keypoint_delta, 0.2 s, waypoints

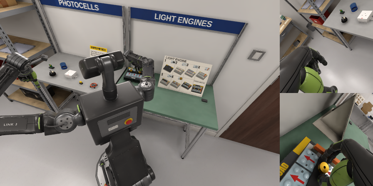R 41 790 1106, 12 99 -1, 98 -12 -18, 37, tips 13 20 125, 24 73 126, 6 72 125, -10 40 62, -22 40 55. L -580 537 592, 1 100 0, 74 -1 -67, 36, tips 15 -12 124, 15 -82 125, 6 -43 74, -10 -40 66, -22 -39 59. Base. Camera 870, 4 70 71, 100 -5 0

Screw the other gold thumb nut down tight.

R500499500496500501505499500t502496500i500504500m500505500r500500502l501499504 L500500500503500497497500503i500500500m500500500r500500500l500500500 B500500500
